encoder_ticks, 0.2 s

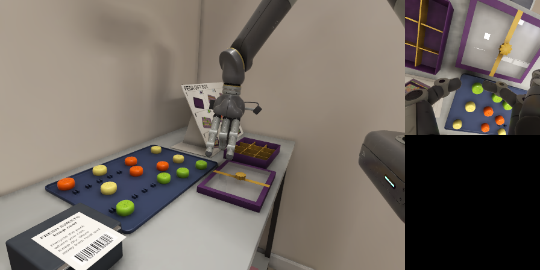R joints 41 32 12 112 -15 44 -137, 494 -240 903, 2 7 -100, -13 99 6, 42, tips 0 -35 161, 30 124 158, 0 30 160, -30 122 160. Torso joints 774. Base. Camera 328 464 1156, 32 -90 -29, -94 -35 6
2513,2408,2182,3325,1876,2546,493,42,0,-35,161,30,124,158,0,30,160,-30,122,160,774,0,0,2048

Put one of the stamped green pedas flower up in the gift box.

2482,2415,2187,3315,1867,2548,511,44,0,-36,159,30,126,157,0,30,160,-30,125,156,774,0,0,2048
